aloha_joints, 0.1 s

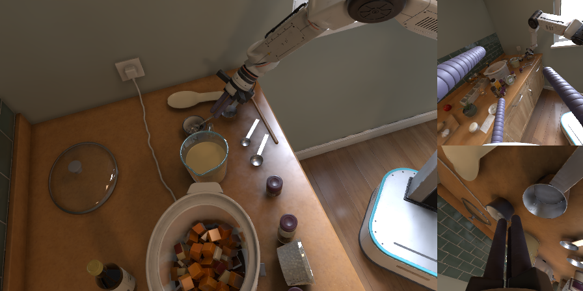R joints 138 48 -65 91 124 -50 -33, 330 -899 63, 56 -43 -70, -66 27 -70, 12. L joints 143 47 37 93 55 -83 99, 584 105 504, -13 -99 -7, -98 13 -11, 116. Torso joints 823. Camera 911 -486 923, -45 -33 -83, -48 87 -9
[2.488, 0.825, 0.653, 1.622, 0.966, -1.443, 1.728, 1.00, 2.412, 0.840, -1.133, 1.587, 2.158, -0.871, -0.576, 0.10, 0.823]

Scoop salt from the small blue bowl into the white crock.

[2.488, 0.824, 0.653, 1.622, 0.966, -1.442, 1.728, 1.00, 2.502, 0.928, -1.148, 1.596, 2.273, -0.966, -0.647, 0.00, 0.823]
